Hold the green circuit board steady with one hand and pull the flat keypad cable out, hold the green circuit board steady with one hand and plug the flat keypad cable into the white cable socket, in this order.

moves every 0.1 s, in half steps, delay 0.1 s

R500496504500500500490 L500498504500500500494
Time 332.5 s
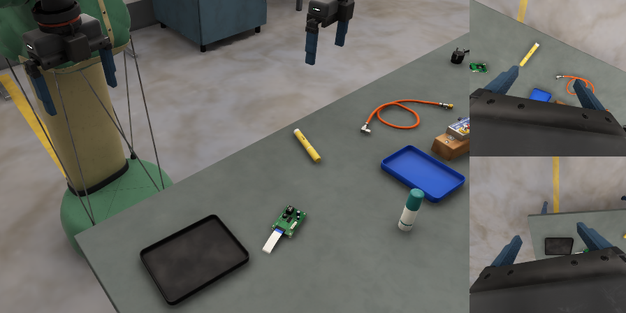C541 R433596401500600500568500574110e309559387 L551607463500600500567500574110e547568589

R504498502500508500500 L496500496498494502500
R512500499502522498479 L493502481494484504487
R522504496504538498500 L491508467491474507500
R531506492506552496490 L487514455489464509494
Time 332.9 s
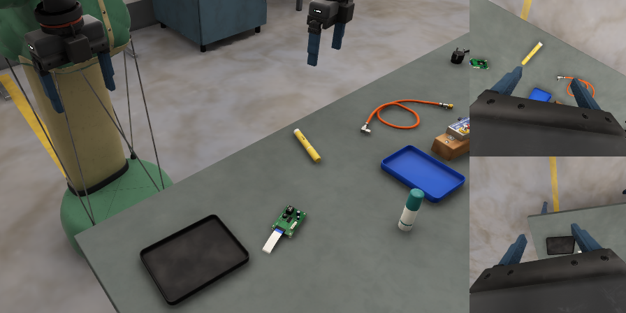C541 R435597401501600501575499566089e309559387 L551608460498600498562503579097e547568588

R537506491508558497500 L486518447487460511500
R537506491508558499489e539500495 L484522445487460513494
R537508491508560499500e540494497 L484524445489460513500
R539510491508560499489 L484526443489460515494e490528449
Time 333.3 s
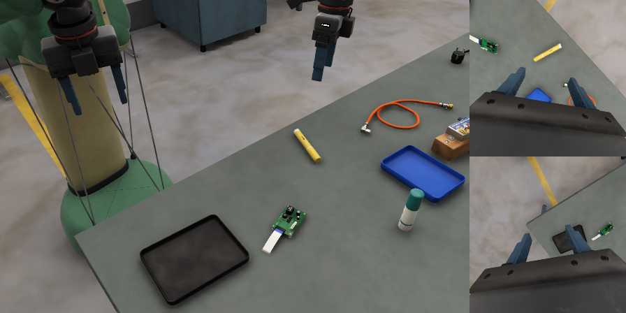C541 R443599398504600507597495525068e315558386 L547613446491599487533515593085e546574580

R541510491508558499500 L483530440489460515500
R541512489508558501490 L483532438489458517493
R541512487510558503500 L483534438491460517500
R541516487510560503489e544500495 L483538438492460519494
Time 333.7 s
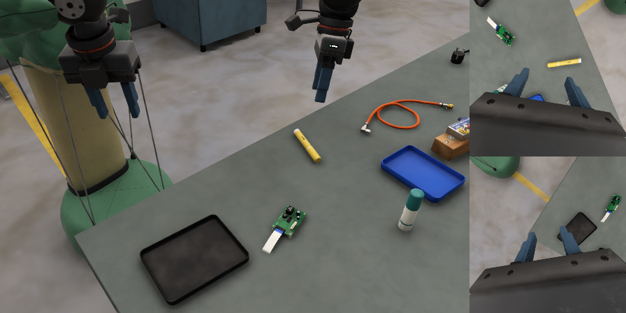C541 R451602395506599510599495487047e320559386 L544619435485596478505523597072e544579574

R541516489510558503500 L483538440492462519500
R541514491510558503490 L482536442492462519500
R541518489512558503500 L482540444492462521500
R543518487512558503500 L485540441494462524500
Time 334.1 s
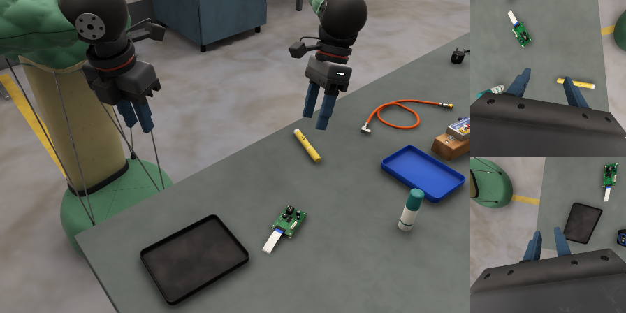C541 R460606392509598515585500447026e327559385 L541628422479593469475525593066e542585566

R543518487512558505500 L484540443494462524500
R543520487513558507500e552506500 L484540445494464524500
R543520487513558507500 L486540449496464524500
R543518489513556507500 L486538453496464526500
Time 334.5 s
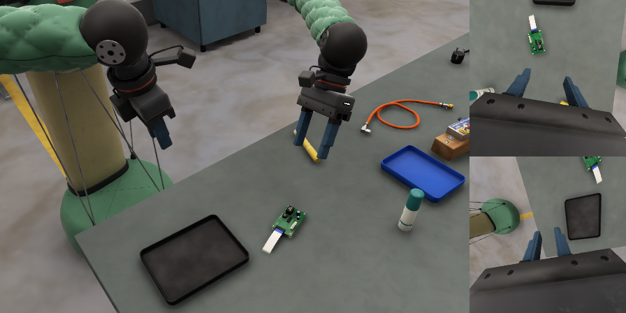C541 R470611388513597521551511415026e336560385 L537638407472587459444520580066e537596557

R541520489513556507500 L485536455496464528500e475540456
R543520489513556509500 L485536457498466528500e473538456
R539518487513552509500 L487530461498470526500
R533516491511546507500 L488526471498474524500
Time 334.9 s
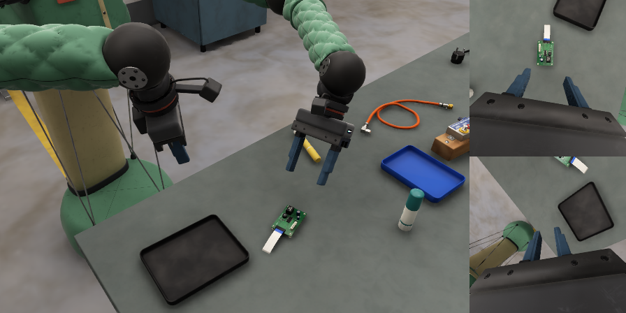C541 R479616385516596525512523404026e343562385 L534647398466580450423507563066e534603552

R525514494510536505500 L494520479499480518500
R518508497506526504500 L493514485499490510500
R512502501504516502500 L493510489500496504500
hold
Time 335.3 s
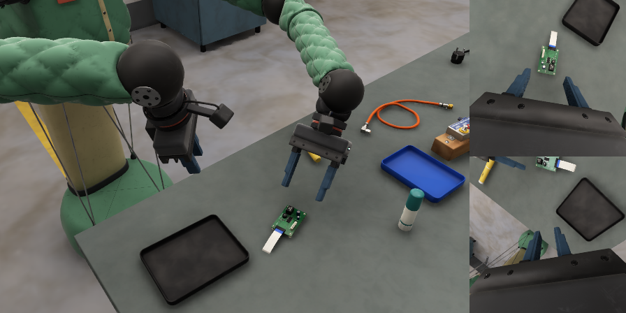C541 R483619383518595527491529405026e347563386 L533651393464577447417500556066e532607549

hold
R500496502
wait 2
L500494506
L500492506
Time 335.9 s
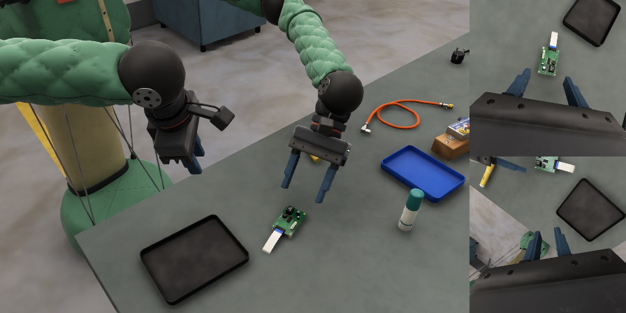C541 R483619383518595527491529405026e347563386 L533651393464577447417500556066e532607549

hold
hold
R500496504
hold
R506498502504512502500e526500504 L496502498500498500500
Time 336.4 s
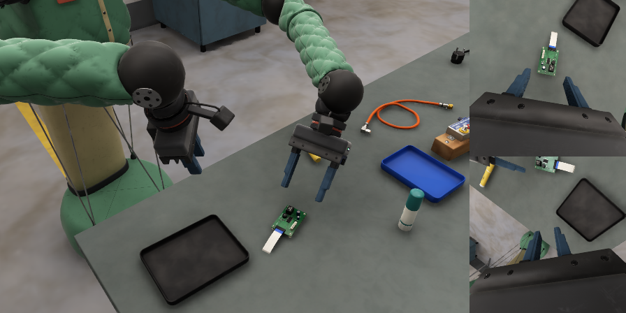C541 R483619383518595527491529405026e347563386 L533650394464577447417500556066e532607549

R514502499508524507500 L492510493
R525506494511538509500 L489518487
R531512490515550511500 L489524483498498500500
R535518489517554513500 L487524483
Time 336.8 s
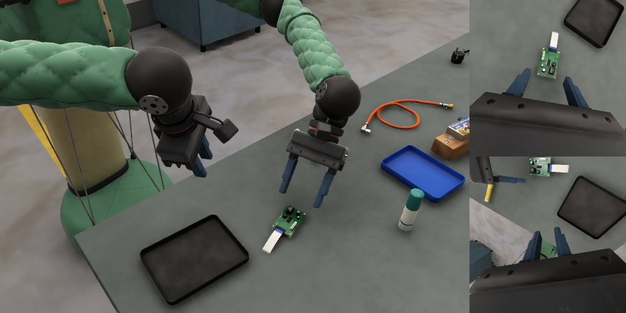C541 R487621382519594529471534411026e350562386 L531654391465577446416500555066e531608548

R537520487517554515500 L487520485500500500493
R539522487517554515500 L491512491
R539524487517554513500 L492508495500500500485
R539526487519554516500
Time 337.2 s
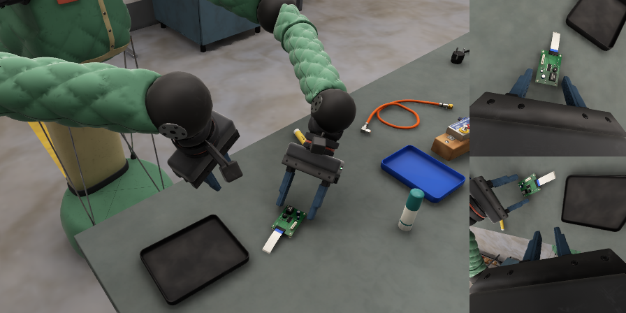C541 R496627378522591534432539439026e359565387 L529658388465577446416500555050e528611544

R541528487519552516500 L498498502500498500460
R541530487519552518500e571524518 L500496502500500500460
R539534487521552518500e575528518 L500496502500500500490
R537534487521554518500 L500496502500500500490
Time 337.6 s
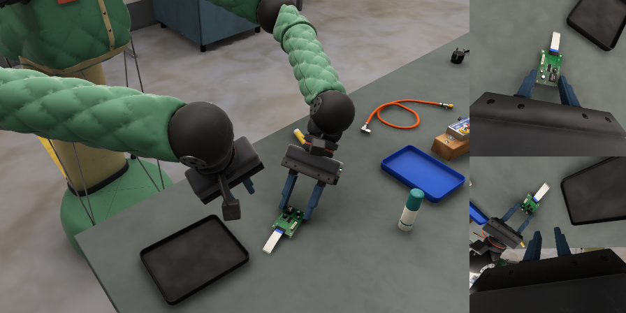C541 R505633374525589539410536475026e369567390 L529659388465577446416500555044e528611543

R535536489519552518500 L500496504500500498490
R533534491521550520500 L498496504
R531536492521550520500 L498496504500500500500
R529536494521550520500
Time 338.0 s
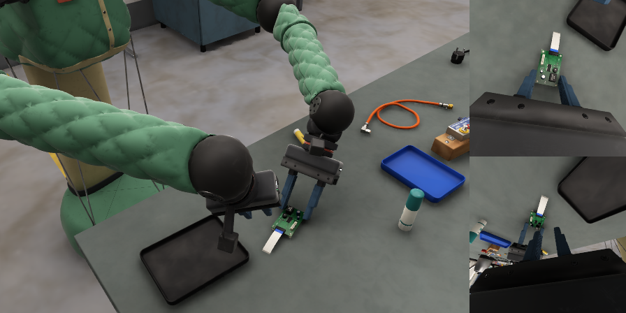C541 R512642372527586543404523515026e378572392 L529659388465577446416500554044e528611544

R526534498521550520500 L500496502
R520530502521544520500
R512526503517538517500
R508518505511526511500
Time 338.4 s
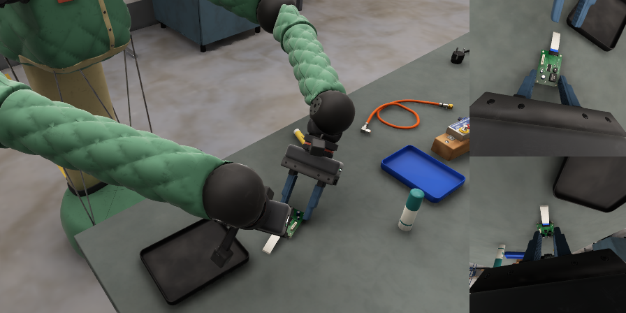C541 R517649371530584546412505548026e383577394 L529659387465577446416500555044e528611544

R506514504508516507500
R504510506504508504500
R502508506
hold
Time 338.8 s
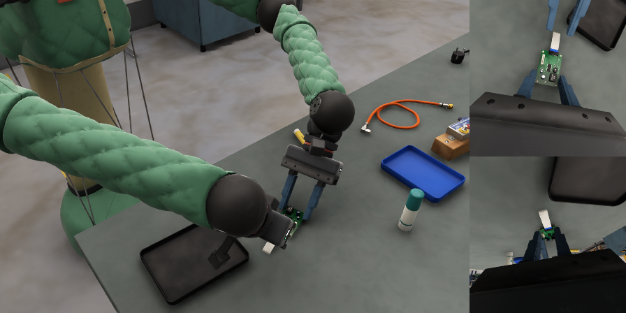C541 R518653371530583547416500555026e385579395 L529659388465577446416500555044e528611544

L500496504
R500496502
hold
R500498504
R500500506
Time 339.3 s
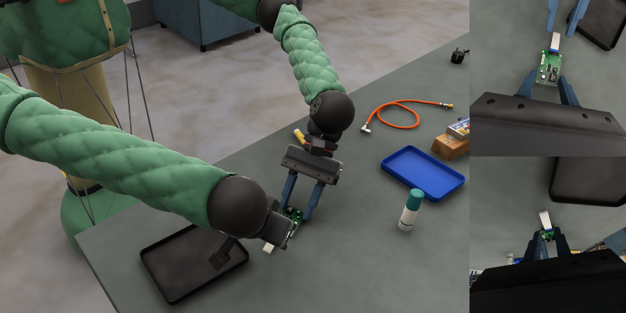C541 R518653371530583547416500555026e385579395 L529659388465577446416500554044e528611544

R501506508
R505514512
R507518515
R507518515
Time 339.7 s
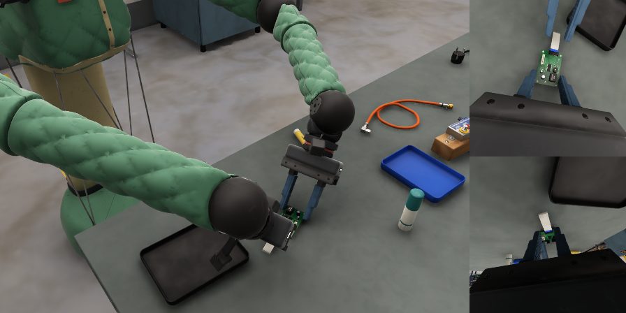C541 R519656373530583547416500555026e386580395 L529659388465577446416500554044e528611544

R503512512
R501506510
R502502506
hold
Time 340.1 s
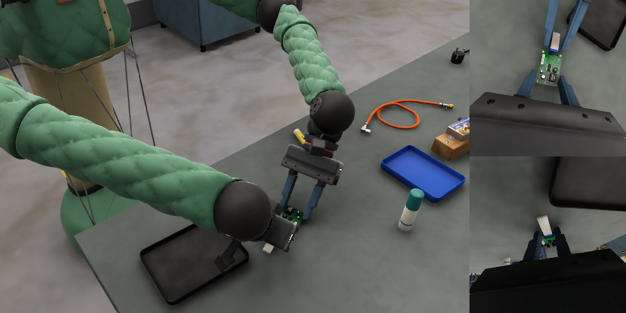C541 R519658374530583547416500555026e387581395 L529659388465577446416500554044e528611544

R500498504500500500496
hold
hold
R500496504500500500496
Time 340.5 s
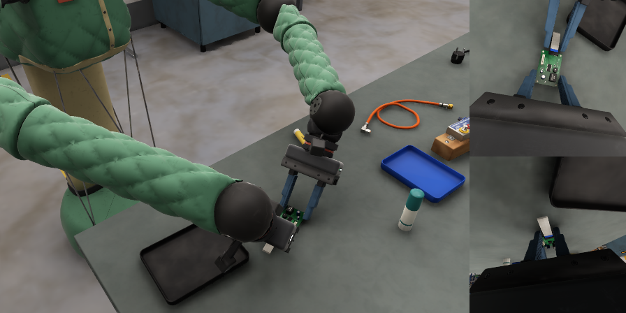C541 R520659375530583547416500555022e387582395 L529659388465577446416500555044e528611544

hold
R500496504498500500496
hold
R498496502500500500496
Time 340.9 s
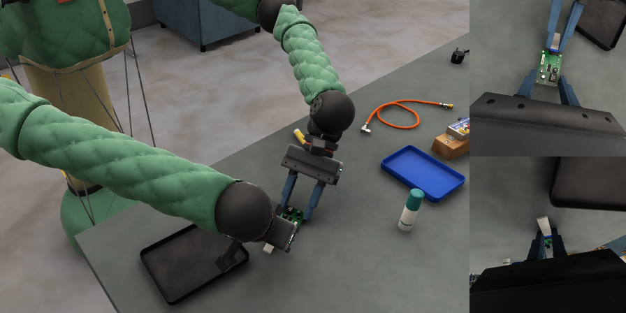C541 R520659375530583546416500555016e387582395 L529659388465577446416500554044e528611544

hold
hold
hold
hold
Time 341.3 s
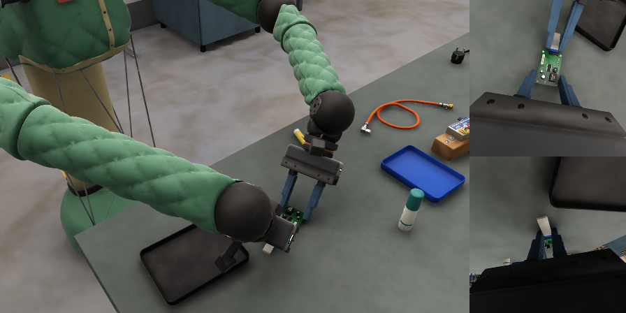C541 R520659375530583547416500555016e387582395 L529659388465577446416500554044e528611544

hold
hold
R498494504
R498492506
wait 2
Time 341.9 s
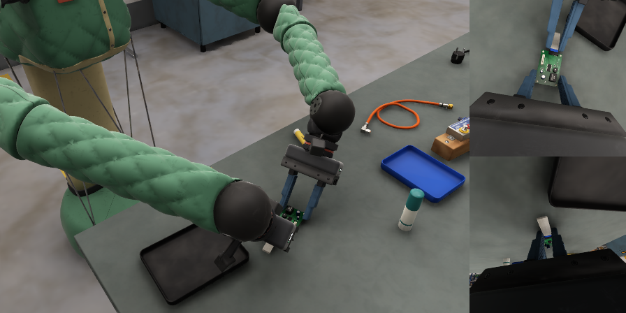C541 R519659375531583547416500555016e386582395 L529659388464576446416500555044e528611544

hold
R498494502
R496494500
R494496498
R492496495
R492494493
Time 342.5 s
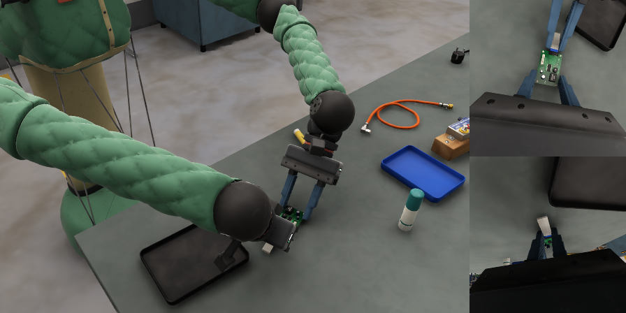C541 R519659374530583547416500555016e386582395 L529659387464576446416500555044e528611543

R493494491
hold
hold
hold
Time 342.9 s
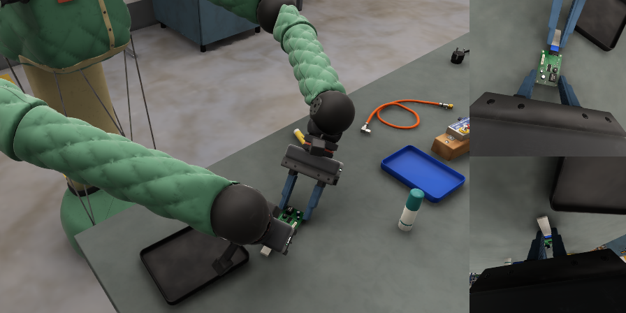C541 R518658373530583547416500555016e386582395 L529659388465577446416500554044e528611544

hold
R498490502490492497500
R498484500480486496500
R500480498472482494500
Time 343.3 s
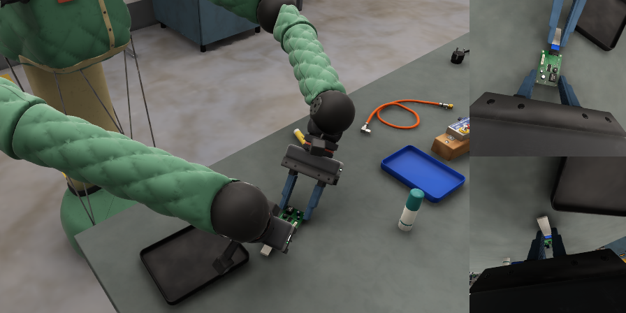C541 R518657373529585543414504550016e385580395 L529659388465577446416500554044e528611544

R502482500470480494500 L500498504
R502484502468478494500e523480512
R504484502468478494500
R506484502468480494500
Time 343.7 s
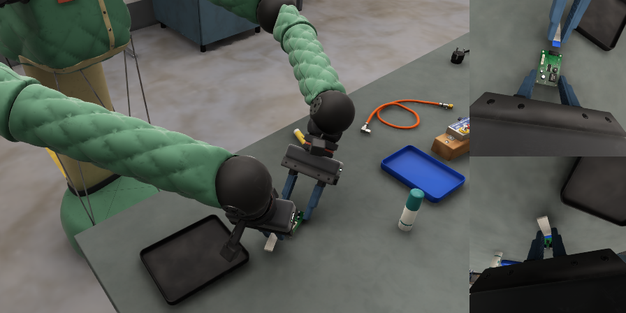C541 R519655372528592528408518534016e384572395 L529659388465576446416500554044e528611544

R506486502468480494500
R506486504468478494500 L498500502
R508486505468478494500
R508488507470480494500
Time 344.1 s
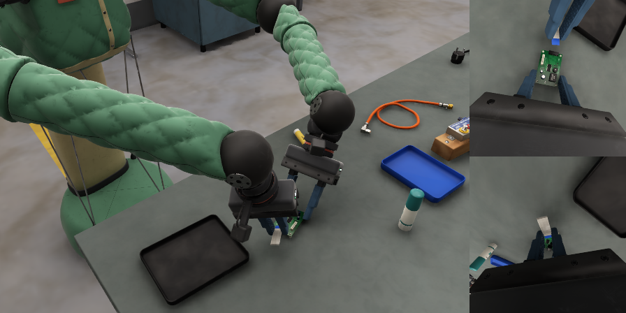C541 R520653372530595511405528514016e384565395 L529659388465576446416500554044e528611544

R508488505468480494500
R508488507468478494500 L500500502
R507488509468478494500
R507488509468478494500
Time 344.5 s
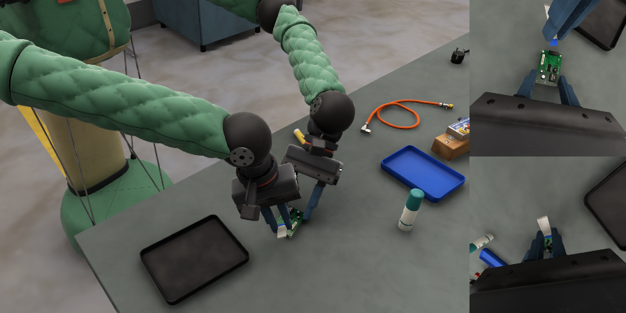C541 R522651373533594497406533495016e383560395 L529659388465576446416500555044e528611543

R507490509468480494500 L500502502
R509490509470480494500
R507492509470478494500
R507492509468478494500
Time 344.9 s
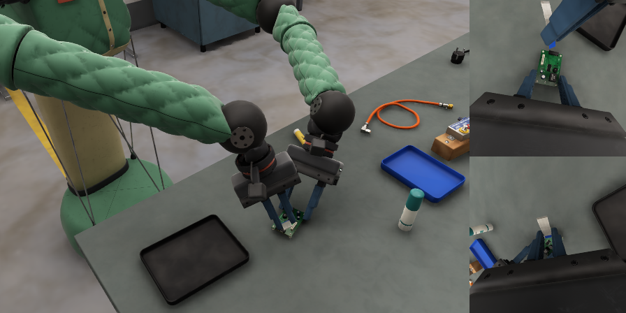C541 R524649374540589480411533470016e383553397 L529659388465576446416500555044e528611543

R507494509468480494500e515502507
R507494511468478494500e510518501
R507494511468478494500e510524499
R505498508471478492500e504532494
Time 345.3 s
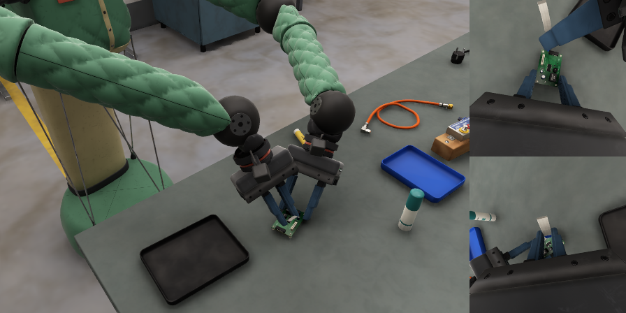C541 R526649376548581467418528449016e382552397 L529659388465576446416500555044e528611543

R507496509471480492500e501540492
R505498508468480494500e502538494
R505500510468478494500e508528499
R505498510468478494500
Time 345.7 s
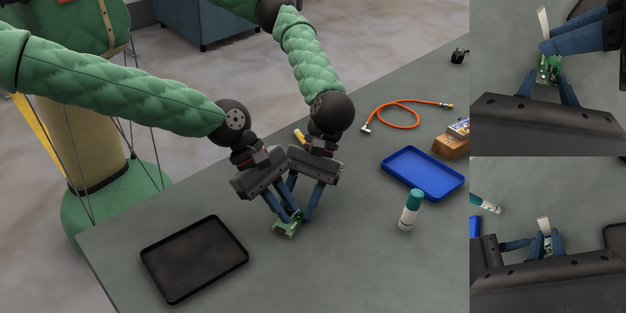C541 R527649377556572459427520434016e380555395 L529659388465576446416500555044e528611543

R503498510470480494500
R501502508471480492500
R501504508471478492500
R501506508474482494500e499552492
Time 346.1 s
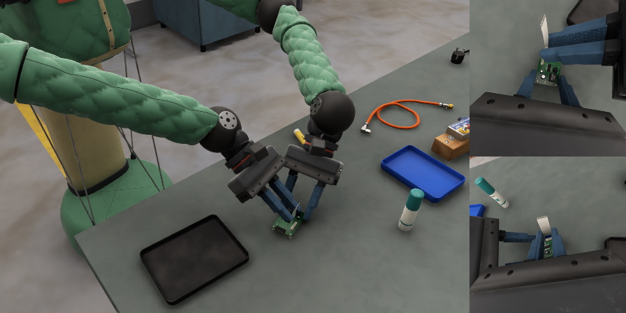C541 R528650378566560455439507421016e378559394 L529659388465576446416500555044e528611543

R503506508480488496500e497560492
R502508504490494497500
R500504502
R500500502
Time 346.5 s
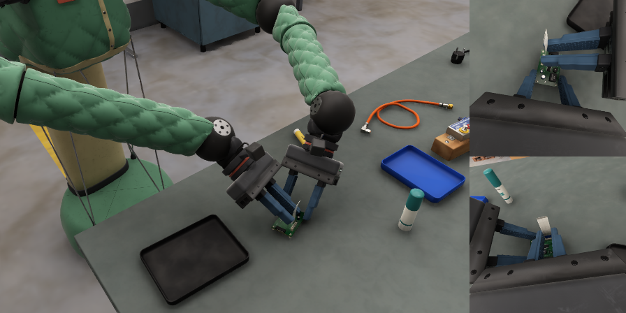C541 R528652379571553454446500416016e375567391 L529659388465576446416500555044e528611543

hold
R500498504
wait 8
R504498500502498504500
R506500500504498506500
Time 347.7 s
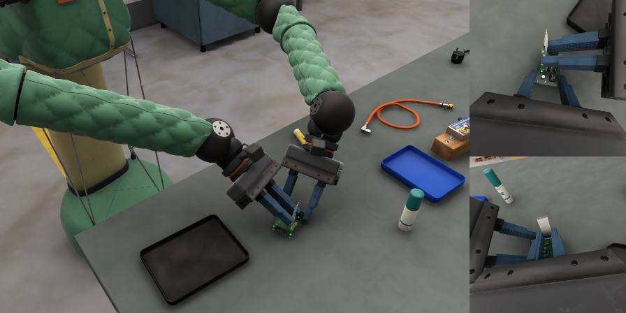C541 R528652379571553454446500416016e375567391 L529659388465576446416500555044e528611543

R504500500
hold
R498500502
hold
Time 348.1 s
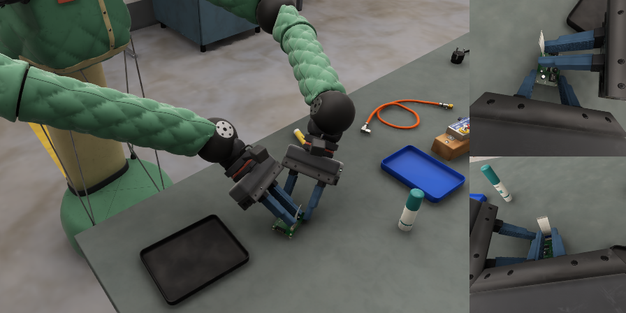C541 R529653379570555455446500416016e376566392 L529659388465576446416500555044e528611543

hold
hold
R500498502498500498500
R498498502
R498500502500502498500
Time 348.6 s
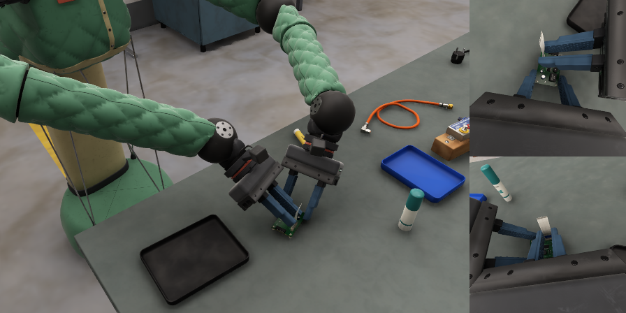C541 R529653379571555455446500416016e376567392 L529659388465576446416500555044e528611543

R500502504
R500504504
R500506504
R500508502
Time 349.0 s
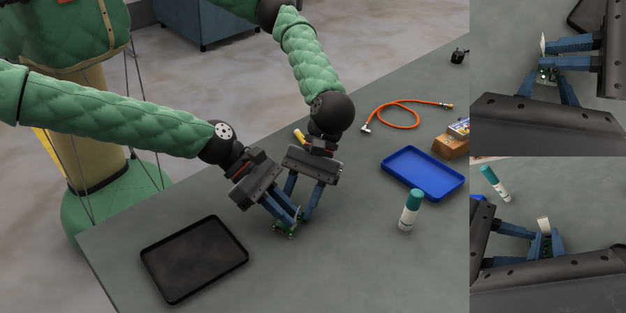C541 R529654379571554454446500416016e375569391 L529659388465576446416500555044e528611543

R500512502
R498514504
R498514504
hold
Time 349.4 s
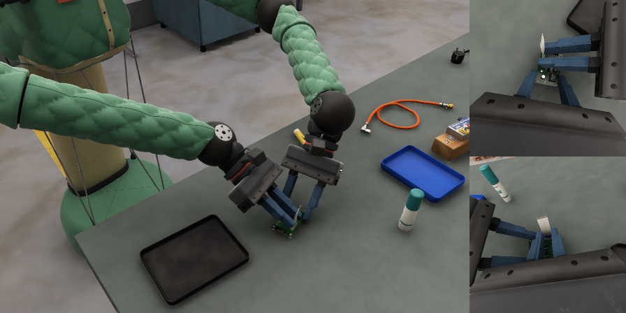C541 R529655379571553454446500416016e375570391 L529659388465576446416500555044e527612543

hold
hold
R500504504
R500500504e521500508
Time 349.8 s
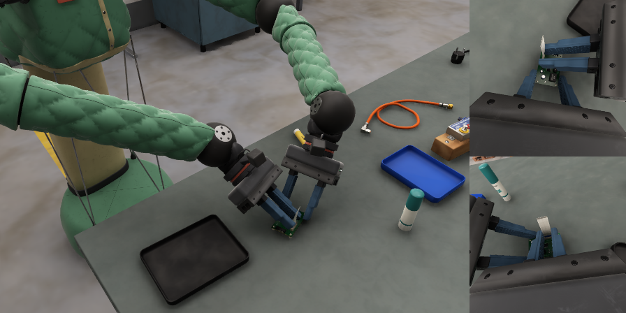C541 R529655379571553454446500416016e375570391 L529659388465576446416500555044e527612543

R500498502e521498508
R500496504
hold
R500494504
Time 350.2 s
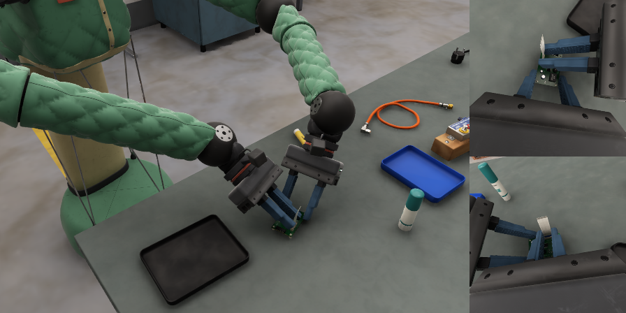C541 R529655379571554454446500416016e376569392 L529659388465576446416500555044e527611543

hold
hold
R500496504 L498500504
R500496504498500500511 L498498504
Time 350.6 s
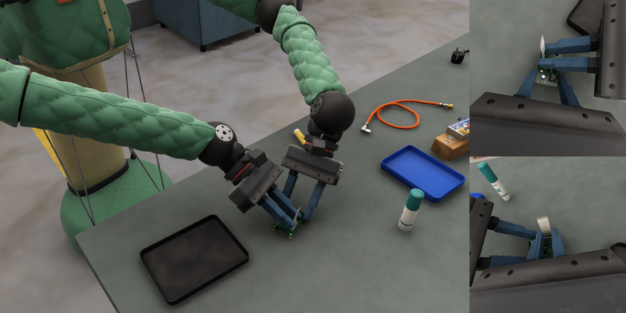C541 R529655379570554454446500416016e376568392 L529659388465576446416500555044e528611543

hold
hold
hold
R498498502 L500498502500500500518
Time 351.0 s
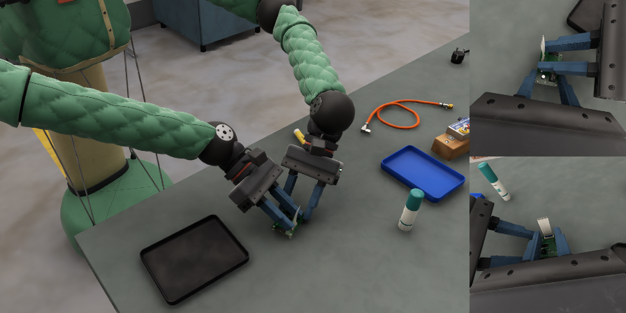C541 R529654379570554454446499416027e376568392 L529659388465576446416500554044e528611544

hold
hold
hold
R500496504
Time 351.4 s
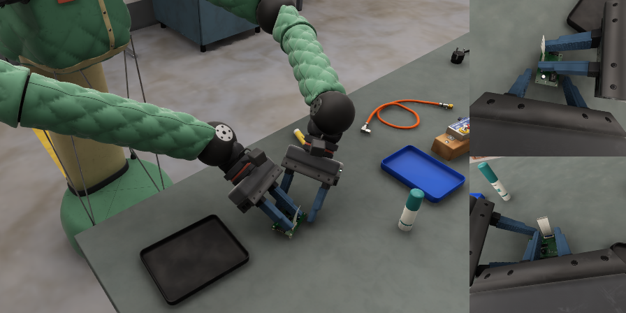C541 R529655379570554454446500416027e376569392 L529659387465576446416500554062e528611543

R493490508
R485482511 L500494506
R477470516 L501486508
R472460522e492482499 L505478512
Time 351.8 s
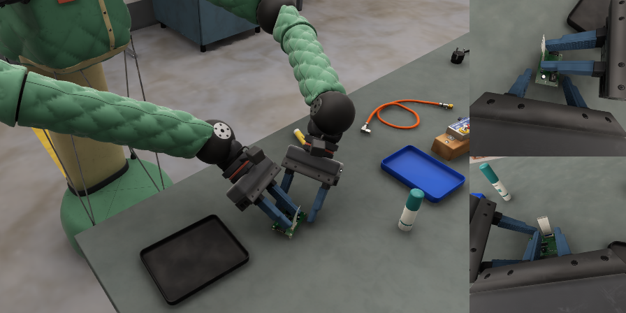C541 R527653380570554454446500416027e373567391 L529659388465577446416500554062e528611544

R466448525e482472499 L509462519e500486496
R462440527e474470496 L514450527
R462434527e476466498 L518434531
R462436527e478464500 L520426532
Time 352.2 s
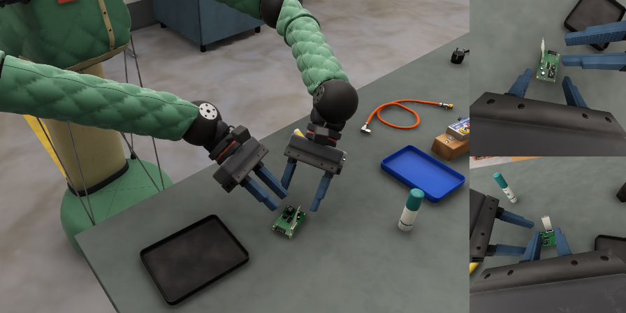C541 R519642385571554454446500416027e365559389 L532651392465577446416500554062e532606549

R470446522e484474501 L520422532
R479460514e494484502 L518426531
R489480509 L514438525
L511454519500500500500
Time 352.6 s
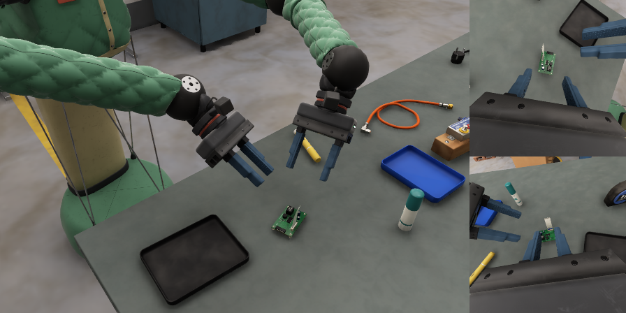C541 R514632388571554454446500416027e360553389 L536636398465577446416500554062e536599554

L503472510
hold
R500496502
hold
